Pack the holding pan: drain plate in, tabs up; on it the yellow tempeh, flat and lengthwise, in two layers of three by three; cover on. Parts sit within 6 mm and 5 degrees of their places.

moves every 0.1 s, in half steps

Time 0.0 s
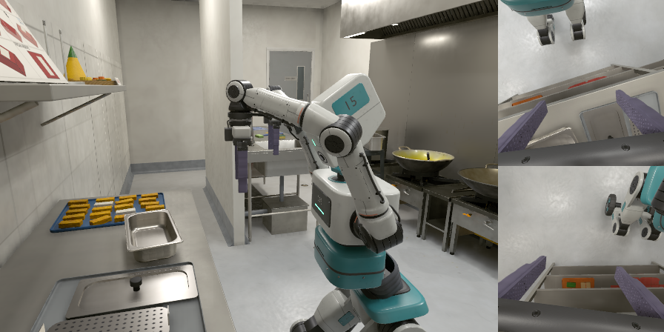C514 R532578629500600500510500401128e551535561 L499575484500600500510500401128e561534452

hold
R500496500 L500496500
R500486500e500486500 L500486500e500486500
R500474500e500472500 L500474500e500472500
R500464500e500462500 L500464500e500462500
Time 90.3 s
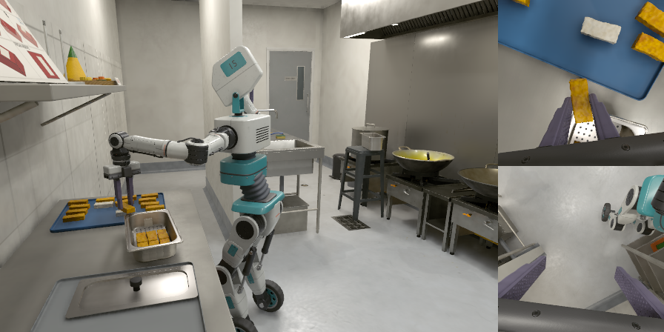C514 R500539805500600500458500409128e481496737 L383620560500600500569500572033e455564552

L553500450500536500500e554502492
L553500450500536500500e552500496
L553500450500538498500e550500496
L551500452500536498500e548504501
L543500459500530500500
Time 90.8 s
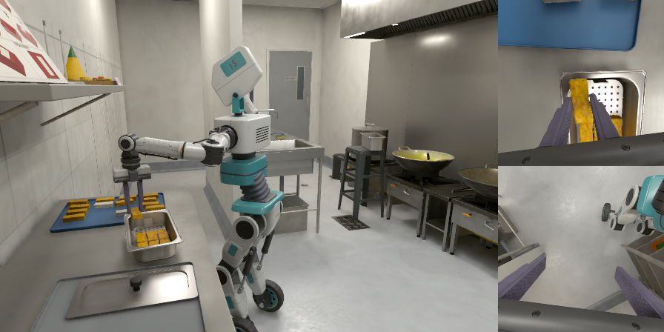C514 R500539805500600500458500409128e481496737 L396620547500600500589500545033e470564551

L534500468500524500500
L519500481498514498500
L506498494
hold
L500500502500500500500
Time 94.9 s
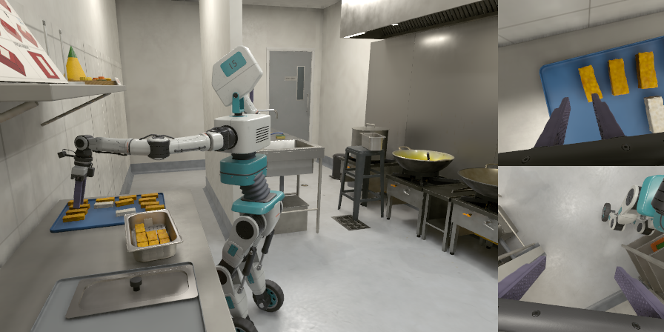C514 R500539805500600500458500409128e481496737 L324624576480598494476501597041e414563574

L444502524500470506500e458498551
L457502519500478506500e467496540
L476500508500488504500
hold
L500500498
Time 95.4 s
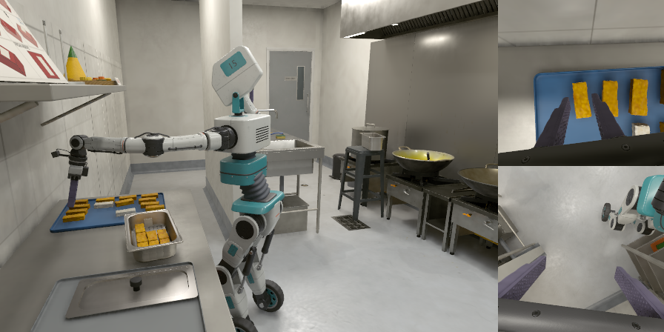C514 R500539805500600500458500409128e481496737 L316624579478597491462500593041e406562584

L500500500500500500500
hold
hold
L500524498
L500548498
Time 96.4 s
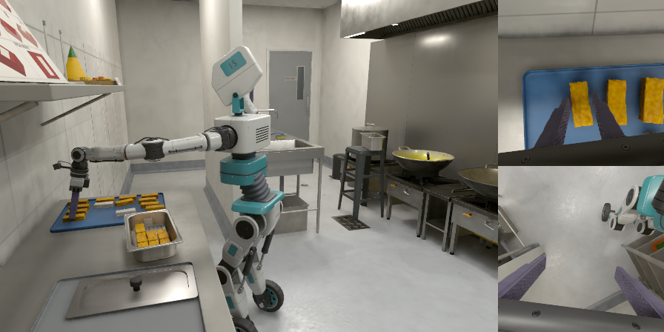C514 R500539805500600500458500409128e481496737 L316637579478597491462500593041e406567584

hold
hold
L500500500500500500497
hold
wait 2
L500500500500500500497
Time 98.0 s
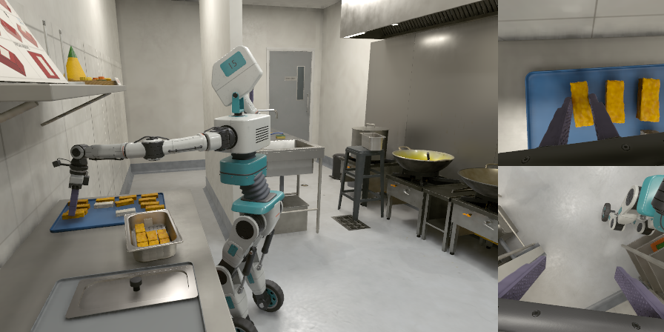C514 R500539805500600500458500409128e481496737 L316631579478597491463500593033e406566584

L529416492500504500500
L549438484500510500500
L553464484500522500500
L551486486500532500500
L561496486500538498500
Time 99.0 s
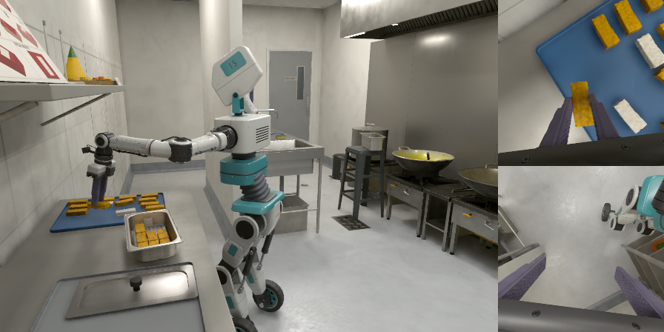C514 R500539805500600500458500409128e481496737 L349620570476597502514501599033e439563557

L584500476502538498500e578508472
Re502504502 L584502476502538498500e577514478
L585502478500538498500e575510485
L585500478500538498500e573508489
L585500478500538498500e570508493
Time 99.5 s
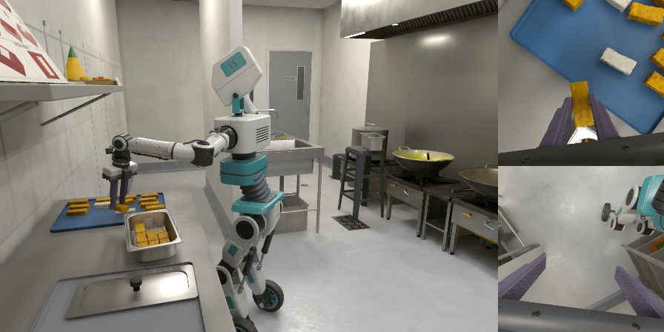C514 R500539805500600500458500409128e481496737 L374620563479597511551501586033e461565552

L582500476500538500500e570510497
L584500476502538498500e570512501
L584500476502538498500
L585500478500538498500
L586500476498538498500
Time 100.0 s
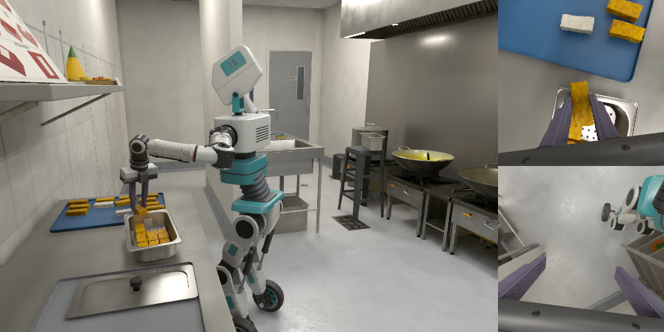C514 R500539805500600500458500409128e481496736 L398620556485597518578501562033e479568552

L584500476500538500500e559512512
L582500476500538500500e551512512
L571500481500532498500e541506511
L555500486500526498500
L531500492
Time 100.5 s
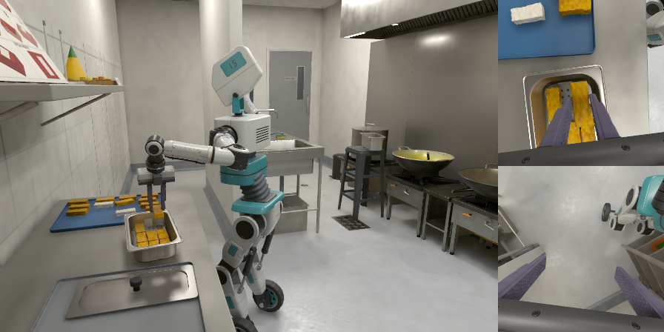C514 R500539805500600500458500409128e481496737 L416620551490597522593501537033e493570555

L510500495500504498500
hold
hold
L500532500
L500564500
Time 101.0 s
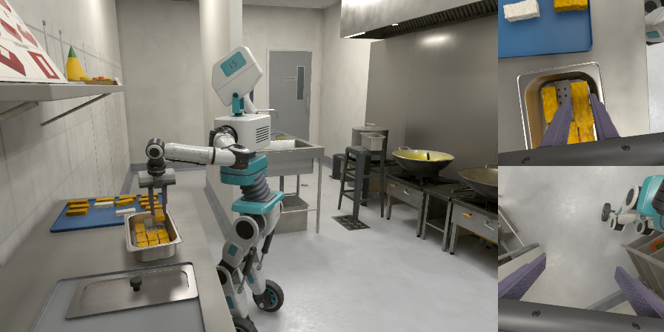C514 R500539805500600500458500409128e481496737 L417625551492597522593500537033e494570555

L500568500
L500554500e504520504
L500534500
L498516500500500502504
L500506500
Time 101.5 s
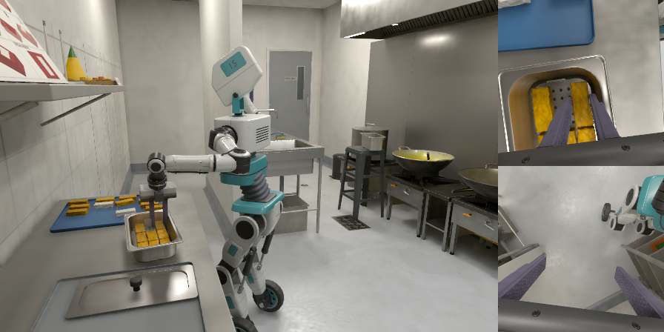C514 R500539805500600500458500409128e481496737 L416635551491597522593500536033e495574556

hold
hold
hold
hold
L498460502
L497426508500498498504
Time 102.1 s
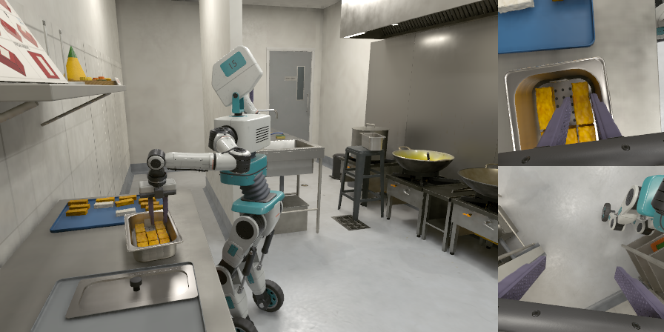C514 R500539805500600500458500409128e481496737 L416632551491597522593501537037e495573556

L490436527500490498500e490482495
L481466543500482496500e492498497
L476488552498474496500
L474498554498466494500
L474500558500464494500
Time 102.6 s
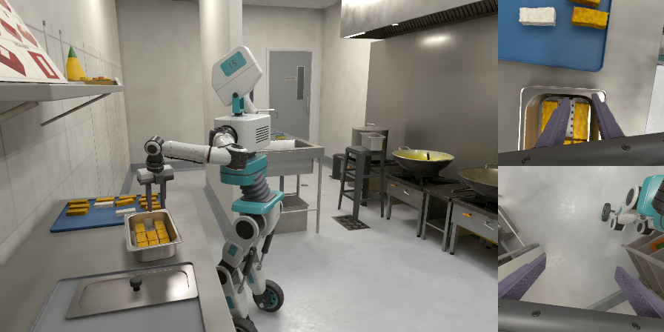C514 R500539805500600500458500409128e481496737 L411623563490598518582498557040e492569555

L471502564500464494500
L469504566498464494500e467494490
L469504566498464494500e459494489
Re500502502 L469502566500462496500e453494491
L469500568500462496500
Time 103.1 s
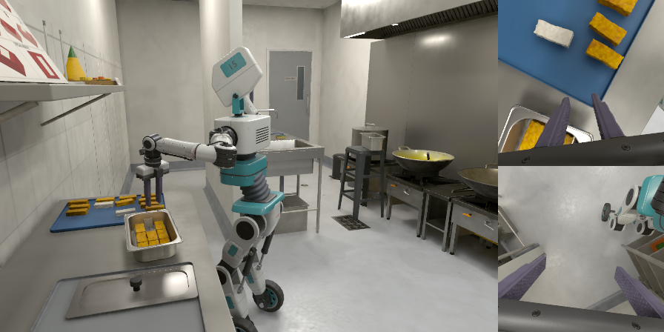C514 R500539805500600500458500409128e481497737 L402623582490599512558496582040e482567552

L469500568498464496500
L471504566498464494500
L469502566500464494500
L469502566500464494500
L471504566498462496500
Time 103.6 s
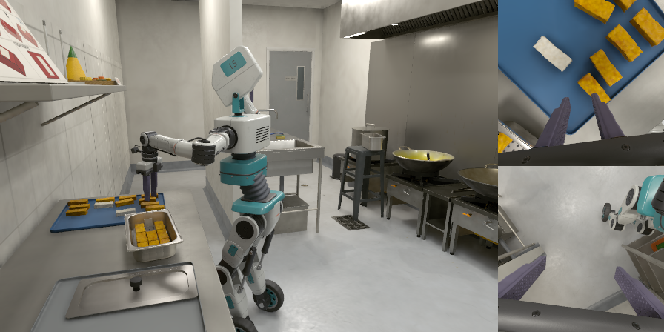C514 R500539805500600500458500409128e481496737 L394624600493600506527496596040e462564551

L471504568498462496500
L471502568500464496500
L469502566500464494500
L471502566498464494500
L471502568498464494500
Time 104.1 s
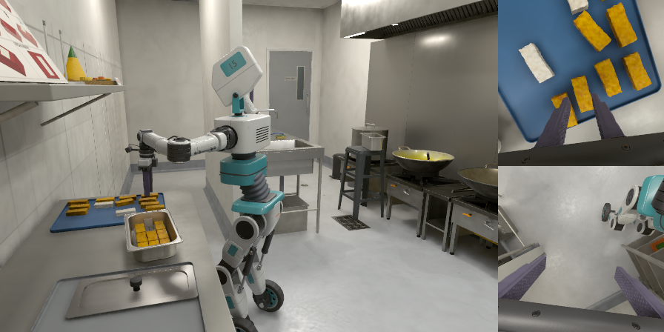C514 R500539805500600500458500409128e481496737 L386625619496600502493498600040e438563558

L471502568498462496500
L471502566498464496500
L476502556500470496500
Re500500498 L481502541500478496500e458494531
L490500523500488498500
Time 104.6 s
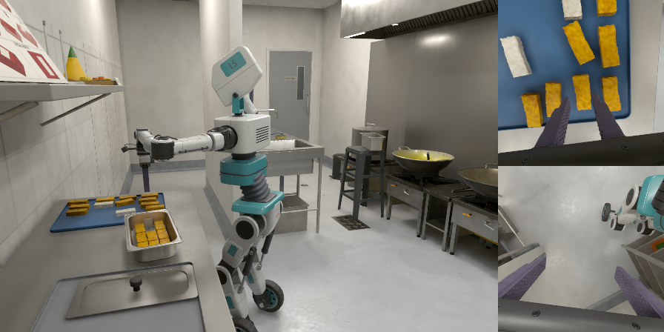C514 R500539805500600500458500409128e481496737 L380625634500600500466500594040e419563569

hold
hold
hold
L500524500500502502500
L500548502500506500500
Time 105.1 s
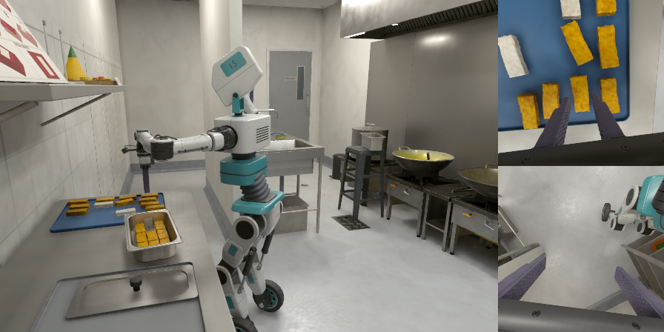C514 R500539805500600500458500409128e481496737 L380629634500600500466500594040e419563570

L500552500
L498544500
L498530500
L500516500
hold
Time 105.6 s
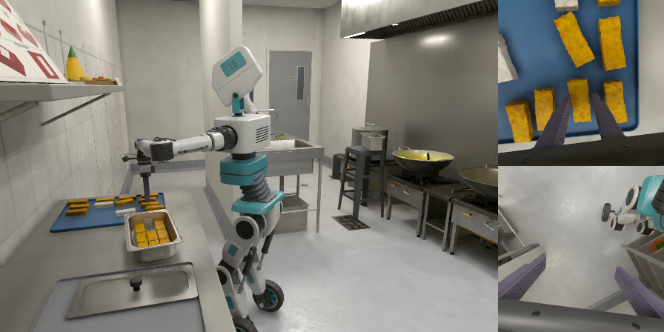C514 R500539805500600500458500409128e481496737 L380638634500600500468500595040e418565570

hold
L500500500500500502497
hold
hold
hold
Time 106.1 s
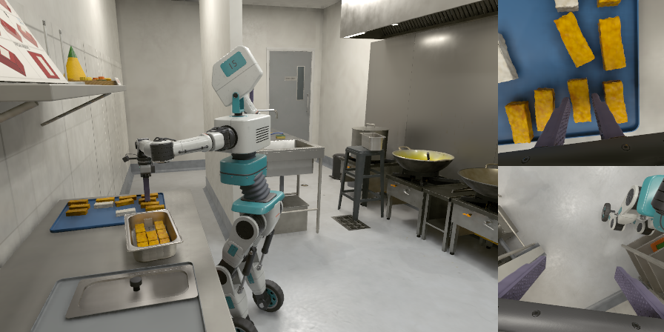C514 R500539805500600500458500409128e481496737 L380638634499600500468500595038e419565570

hold
L500500500500500500497
hold
L500500500500500500497
hold
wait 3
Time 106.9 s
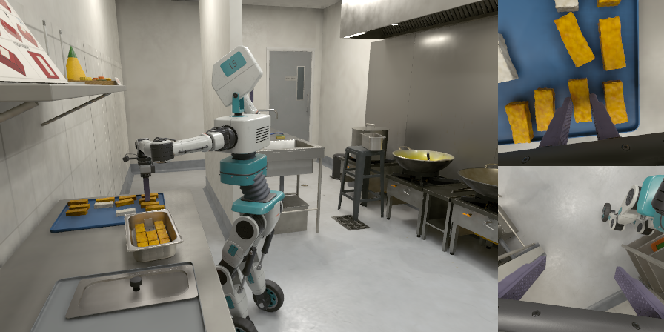C514 R500539805500600500458500409128e481496737 L380638634499600500468500595033e419565570

L500460500
L502422496
L510418475500504500500
L517438453500510498500
L516464449500520498500
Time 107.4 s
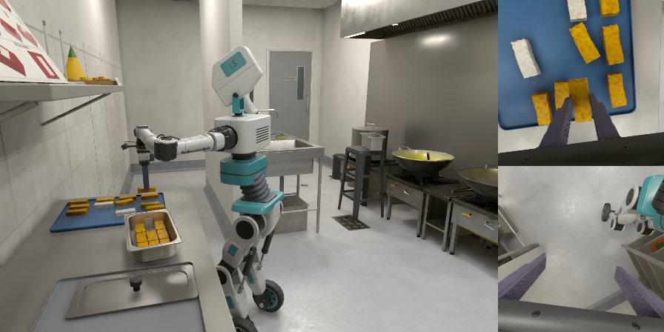C514 R500539805500600500458500409128e481496737 L382621627500600500473500596033e423563566

L515486455500532500500
L517496451500536500500
L520498438500536500500
L523500430498536500500
L525500428498538498500
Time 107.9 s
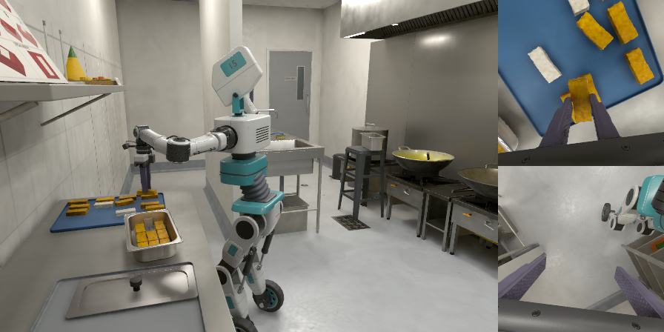C514 R500539805500600500458500409128e481496737 L387620611499600500507500600033e437563558

L525500428498538498500
L525500426500536500500e568506475
L525500426500536500500e569508479
L525500428500538500500e563506485
L523500428498538500500e564506491
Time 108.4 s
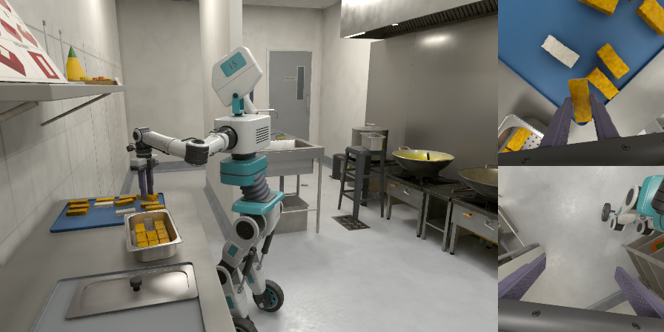C514 R500539805500600500458500409128e481497737 L394620591500600500541500591033e456564552

L525500426498536500500e558508494
L525500426500536498500
L525500426500538498500
L525500426498538500500
L525498428498538500500
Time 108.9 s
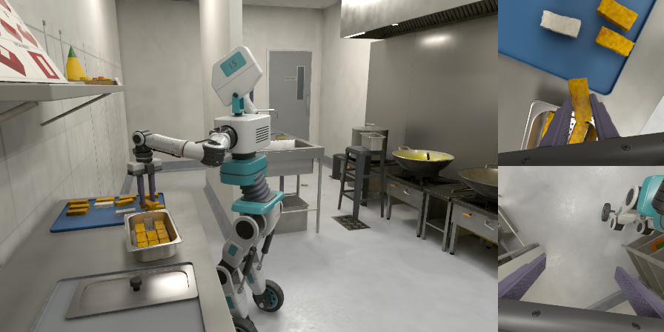C514 R500539805500600500458500409128e481496737 L401620571500600500570500572033e471565551

L525500428500538500500
L525500428500536500500e540488501
L525500426498536500500e536486503
L523500428498536500500e526492504
L520500438498532500500
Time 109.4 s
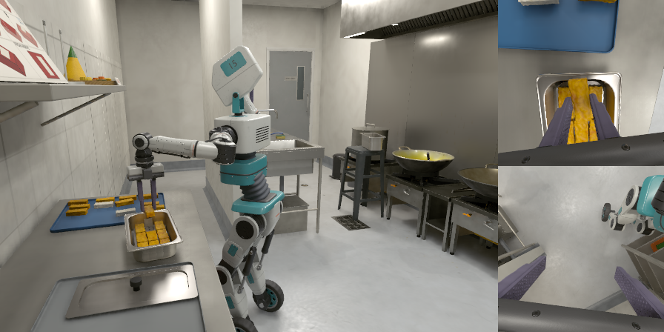C514 R500539805500600500458500409128e481496737 L407620551500600500590500545033e481563552

L517500453498526500500
L508498475500514500500
L501498492
hold
hold
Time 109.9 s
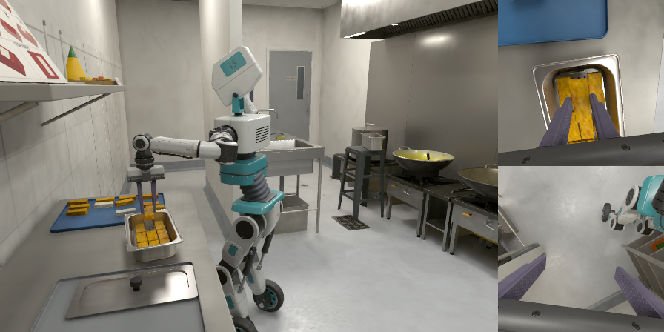C514 R500539805500600500458500409128e481496737 L409620546500600500593500536033e483563552

L500530502
L500558500
L500562500
L500550500e504512502
L500532500
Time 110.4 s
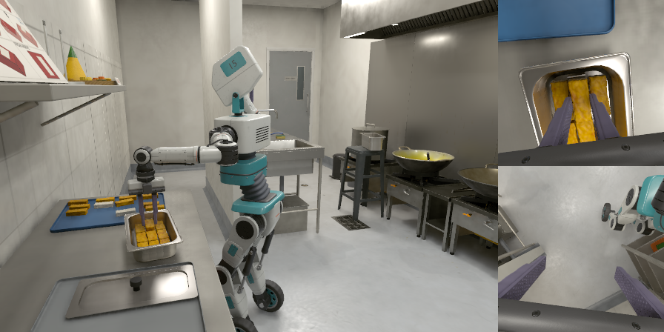C514 R500539805500600500458500409128e481496737 L409633546500600500593500536033e483565552

L500514500500500500504
L500504500
hold
L500500500
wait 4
L495464516
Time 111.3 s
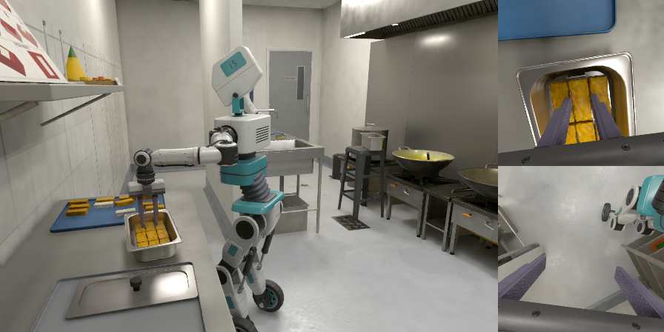C514 R500539805500600500458500409128e481496737 L408634546500600500593500536037e483565552

L490434533500498500504
L489446541500488500500e488496497
L487476543500476500500e486502497
L485492543500466500500e484502497
L487498545500462500500
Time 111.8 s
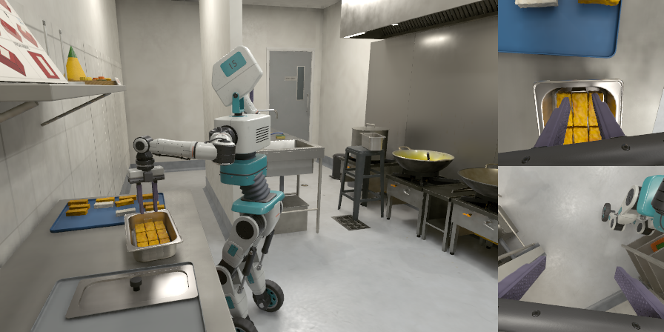C514 R500539805500600500458500409128e481496737 L405624557500600500586501551041e480564552

L484500555500462500500
L480502564502462500500
L479502568502462500500
L479502570500462500500
L479502570500462500500e456504497
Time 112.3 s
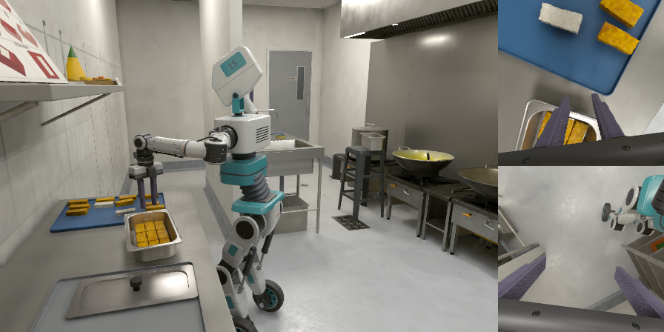C514 R500539805500600500458500409128e481496737 L400624574500600499562501578041e472562551

L479502570502462500500e454506499
L479502570502462500500e452502501
L481504570502462500500e448500504
L481504570500462500500
L479502570500462500500
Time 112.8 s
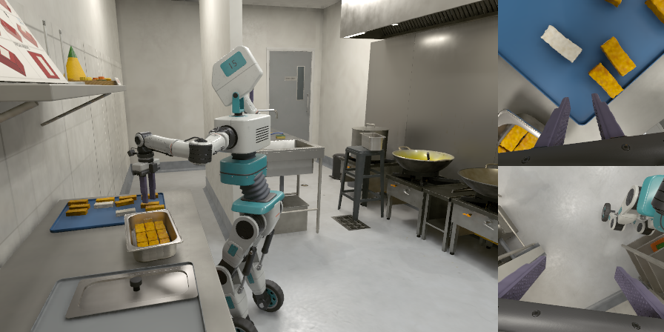C514 R500539805500600500458500409128e481496737 L395625593500600500531500595041e457563552

L479502568500460502500
L479502568502460502500
L479502570502462500500
L481502568502464500500
L482502559500468500500
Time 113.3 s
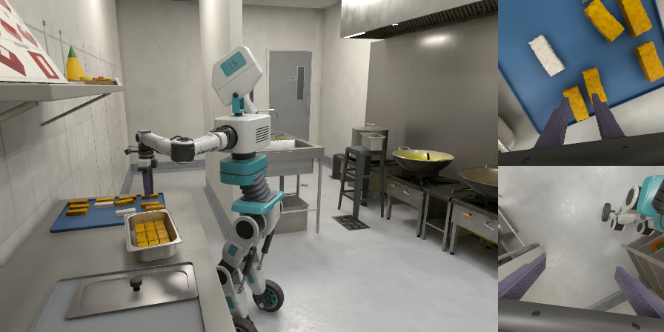C514 R500539805500600500458500409128e481496737 L390625610500600500499500600041e440563557

L485502547500472500500
L492502527
hold
hold
hold
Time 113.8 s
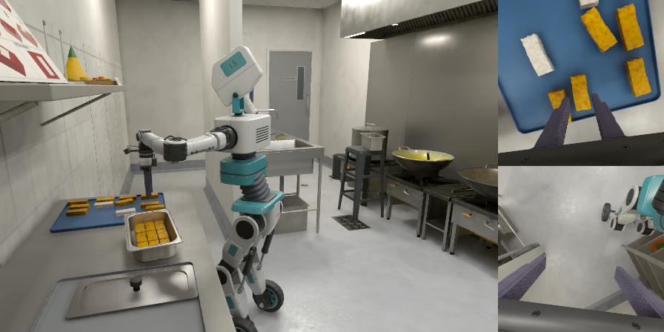C514 R500539805500600500458500409128e481496737 L388626618500600500483500599041e434563560

L500524498
L500546498
L500552498
L498546500
L498530500
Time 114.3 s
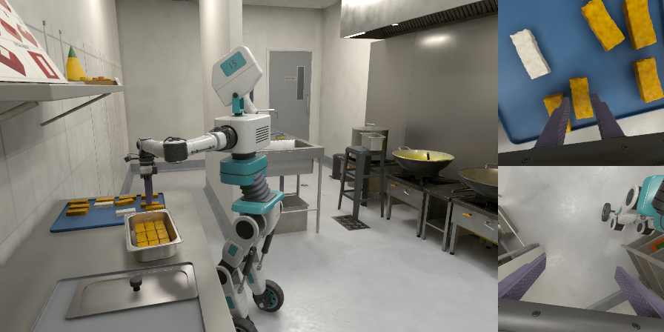C514 R500539805500600500458500409128e481496737 L387636618500600500483500599041e434564560

L500516500
L500506500
hold
hold
L500500500500500500497
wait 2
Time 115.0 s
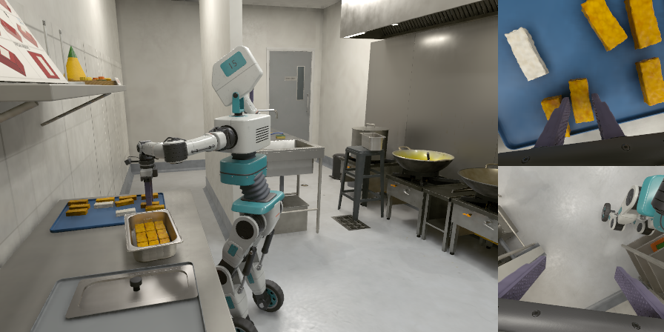C514 R500539805500600500458500409128e481496737 L387638618500600500483500599041e434564560

hold
L500500500500500500497
hold
L500500500500500500497
hold
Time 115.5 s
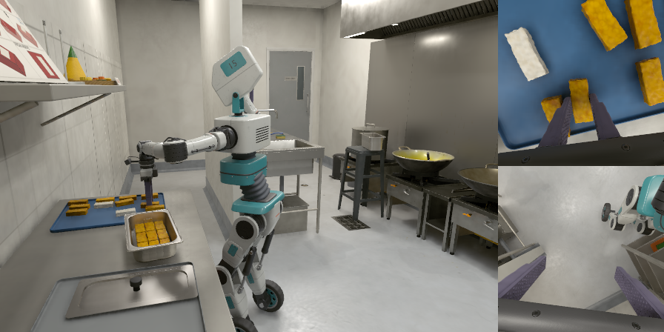C514 R500539805500600500458500409128e481496737 L387638618500600500483500599033e434564560

L500500500500500500497
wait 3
L500460500
L502424496
L506420473500502500500
L513438451500508500500
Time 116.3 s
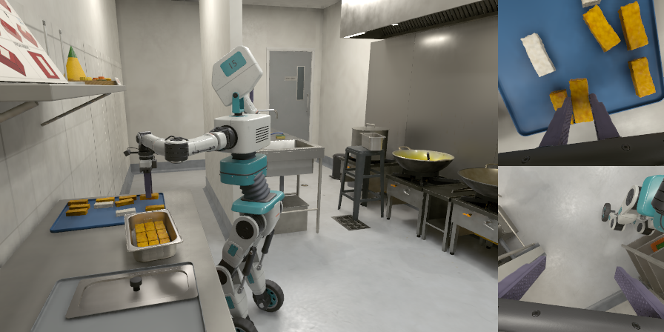C514 R500539805500600500458500409128e481496737 L388626616500600500484500599033e436563558

L512464445500520500500
L512484447500532500500e543504481
L514494437500536500500e551508480
L517498423500536500500
L520500412498536498500
